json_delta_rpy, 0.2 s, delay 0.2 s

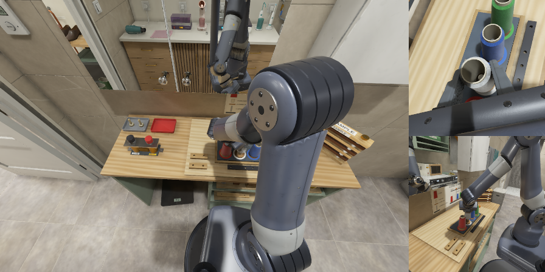R 447 86 136, 42 -51 -75, -76 -65 2, 41. Base. Camera 13 171 718, 58 14 -80, 23 -97 0

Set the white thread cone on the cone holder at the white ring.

{"arm": {"position": {"x": 0.0, "y": -0.4, "z": -13.1}, "grip": 0.33}}
